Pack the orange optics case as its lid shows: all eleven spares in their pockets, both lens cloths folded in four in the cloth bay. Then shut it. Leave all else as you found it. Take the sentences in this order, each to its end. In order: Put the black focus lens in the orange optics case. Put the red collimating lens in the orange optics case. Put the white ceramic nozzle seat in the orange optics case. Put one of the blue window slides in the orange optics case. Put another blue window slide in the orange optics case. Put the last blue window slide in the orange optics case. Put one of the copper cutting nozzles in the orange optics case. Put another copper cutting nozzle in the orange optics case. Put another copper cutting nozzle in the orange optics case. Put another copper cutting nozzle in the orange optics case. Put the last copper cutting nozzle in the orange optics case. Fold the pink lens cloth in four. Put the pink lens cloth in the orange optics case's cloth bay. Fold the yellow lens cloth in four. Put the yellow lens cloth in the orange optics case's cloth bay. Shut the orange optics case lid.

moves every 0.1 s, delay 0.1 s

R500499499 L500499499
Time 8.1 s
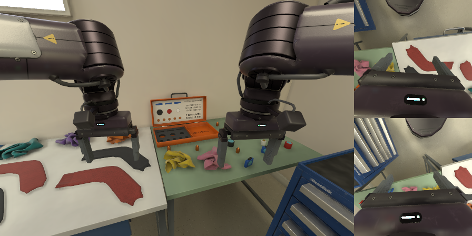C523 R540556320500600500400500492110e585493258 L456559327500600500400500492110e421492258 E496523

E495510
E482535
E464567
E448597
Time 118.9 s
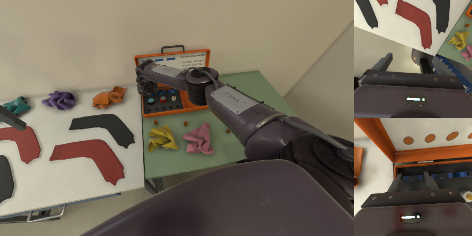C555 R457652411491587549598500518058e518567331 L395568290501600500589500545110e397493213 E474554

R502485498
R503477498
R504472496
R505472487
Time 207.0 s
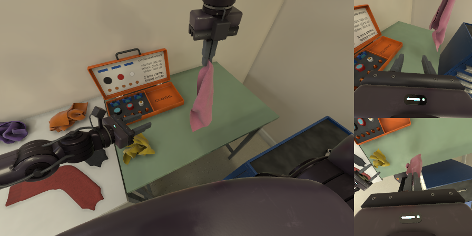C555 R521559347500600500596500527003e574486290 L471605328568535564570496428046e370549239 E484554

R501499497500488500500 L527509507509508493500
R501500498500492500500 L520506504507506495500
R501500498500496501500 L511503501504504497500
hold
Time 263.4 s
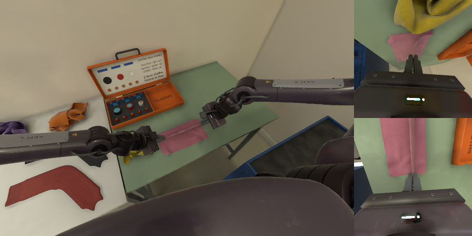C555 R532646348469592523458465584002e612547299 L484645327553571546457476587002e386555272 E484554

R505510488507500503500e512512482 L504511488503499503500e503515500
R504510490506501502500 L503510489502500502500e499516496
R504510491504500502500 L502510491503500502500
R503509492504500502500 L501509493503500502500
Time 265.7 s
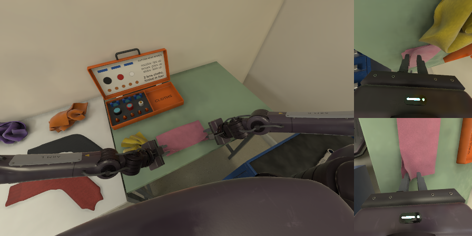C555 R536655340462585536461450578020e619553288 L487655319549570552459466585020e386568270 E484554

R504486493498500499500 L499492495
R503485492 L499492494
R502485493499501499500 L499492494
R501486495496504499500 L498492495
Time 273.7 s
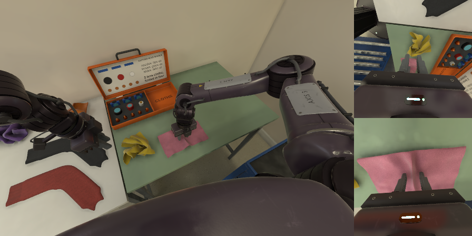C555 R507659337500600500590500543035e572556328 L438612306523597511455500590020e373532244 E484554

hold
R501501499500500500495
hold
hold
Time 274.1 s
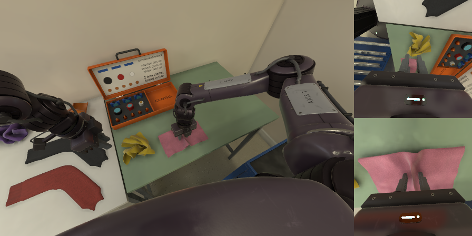C555 R507659337500600500590500543030e572556328 L438612306523597511455500590020e373532244 E484554

hold
R501501499500500500494
hold
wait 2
R501501499500500500494
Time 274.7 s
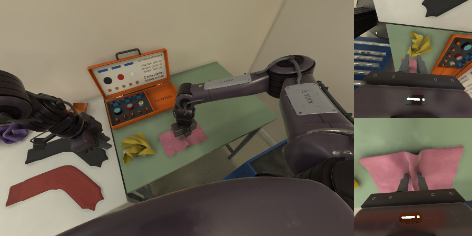C555 R507659337500600500590500543024e572556328 L438612306523597511455500590020e373532244 E484554

hold
hold
hold
R501501499500500500494
hold
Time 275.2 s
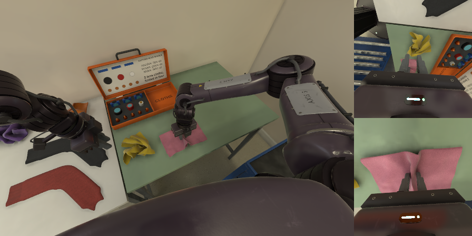C555 R507659337500600500590500543013e572556328 L438612306523597511455500590020e373532244 E484554

hold
hold
R501501499500500500494
R501501499500500500494
hold
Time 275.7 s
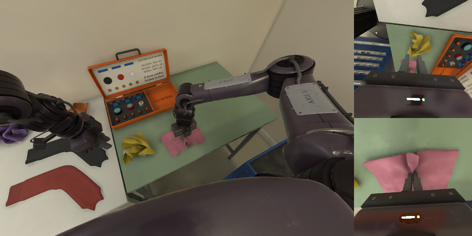C555 R507659337500600500590500543005e572556328 L438612306523597511455500590020e373532244 E484554

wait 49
R501497499
R501494499
R501489500
R501485500
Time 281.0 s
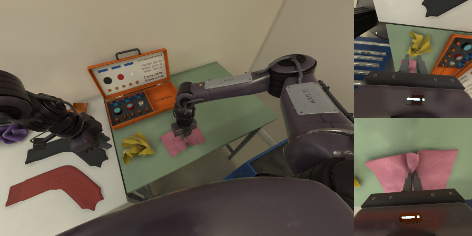C555 R507656337500600500590500543004e573555327 L438612306523597511455500590020e373532244 E484554

R500484499
R500484498
R501482499
R500480500
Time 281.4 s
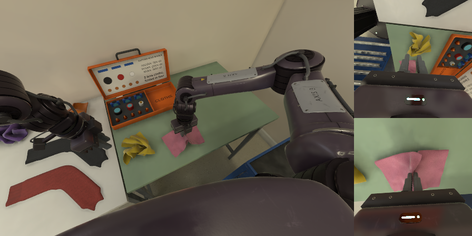C555 R507650337500600500590500543004e574553327 L438611306523597511455500590020e373532244 E484554

R500479500
R500478500e499483500
R500478500e497477500
R500477501e498475499
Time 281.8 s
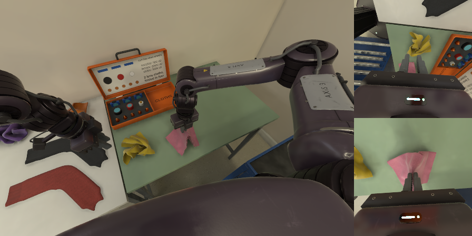C555 R506639337500600500590500543004e575544327 L438611306523597511455500590020e373532244 E484554

R500476500e498475498
R500475500e497477498
R500474501e496476497
R500473501e497474495
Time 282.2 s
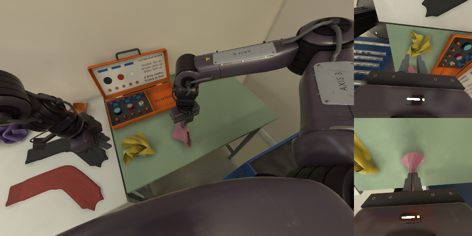C555 R506630338500600500590500543004e575537326 L438612306523597511455500590020e373533244 E484554

R500473501e497475494
R499473501e499479494
R500478500e498485495
R500485500e497490497
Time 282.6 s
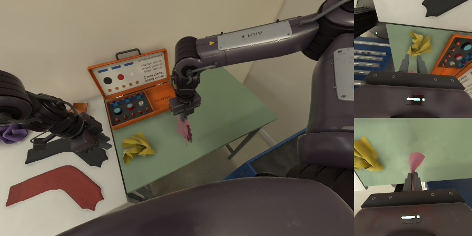C555 R506618339500600500590500543004e574526323 L438612306523597511455500590020e373532244 E484554

R500492500e498494499
R501497500
hold
hold
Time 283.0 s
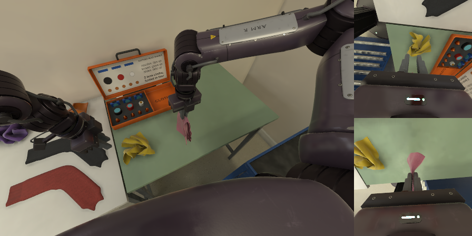C555 R506616339500600500590500543004e574523322 L438612306523597511455500590020e373532244 E484554

hold
hold
hold
hold
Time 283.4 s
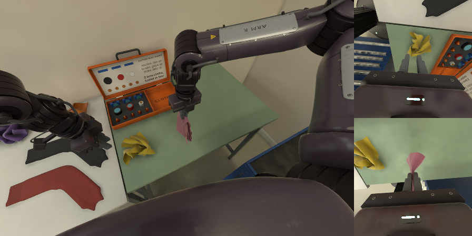C555 R506616339500600500590500543004e574523322 L438612306523597511455500590020e373532244 E484554

R499498503501504501500
R497497508501508502500
R495496514502512503500
R493496518503515503500
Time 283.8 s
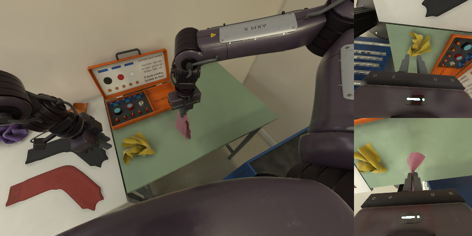C555 R505615342498600501594501535004e574523322 L438612306523597511455500590020e373532244 E484554

R492495519503516503500
R492495519503516504500
R493495519503516504500
R494495519503517504500
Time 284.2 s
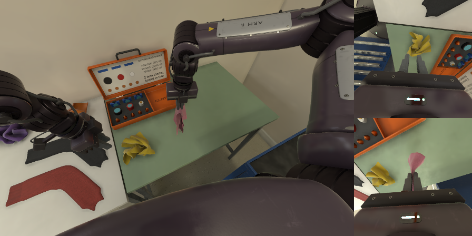C555 R501613351493600507599506508004e573525323 L438612306523597511455500590020e373532244 E484554

R493494519503517504500
R493494519503516504500
R493495519503516503500e491500502
R493495519503517503500e490499502
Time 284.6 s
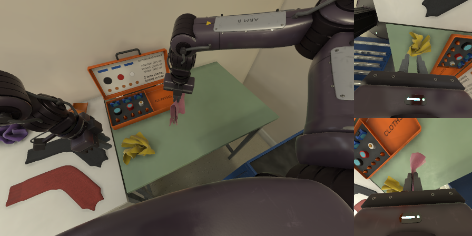C555 R498611359490599513598511486004e572525324 L438612306523597511455500590020e373532244 E484554

R493495519503517504500
R493496519503516504500
R493496519503516504500
R492496521503516505500
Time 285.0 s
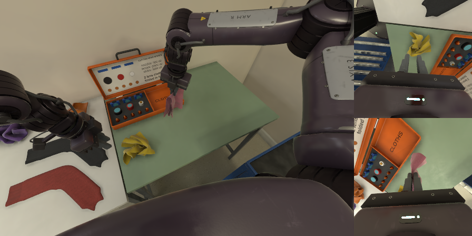C555 R494609369489597520590518459004e567526325 L438611306523597511455500590020e373532243 E484554

R491498523504515507500
R490499524504514508500
R489498525504514509500
R489499526505514509500
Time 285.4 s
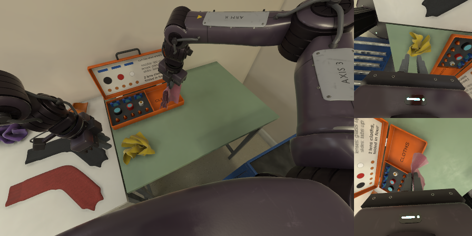C555 R489608380484595528575530442004e565529327 L438611306523597511455500590020e373532243 E484554

R488500526505514509500
R488501525504514509500e488507504
R489500525505514509500
R489500525505514509500
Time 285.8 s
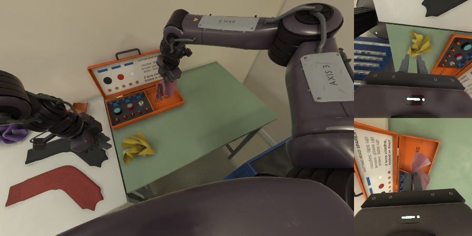C555 R484609391479590537559542431004e562532328 L438612306523597511455500590020e373532243 E484554

R489501525504514509500
R490503524504513508500
R491505520504508505500
R493507516503503503500
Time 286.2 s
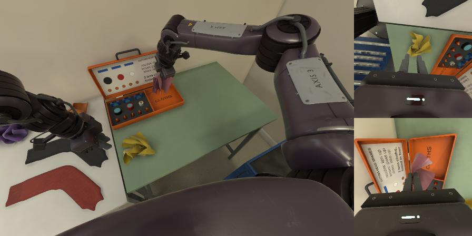C555 R479611402477585547539552424004e558536329 L438612306523597511455500590020e373532243 E484554

R494508513502500502500
R494509513502500501500
R494510513502500501500
R494510512502500501500
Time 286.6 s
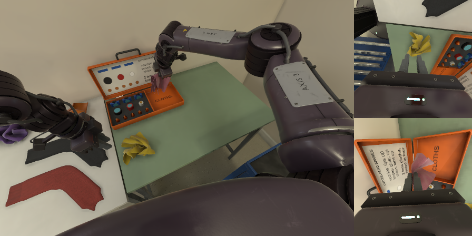C555 R476615409475583550537555425004e552540330 L438612306523597511455500590020e373532243 E484554

R496507510502500500500
R497505506
R500502503501500501500
hold
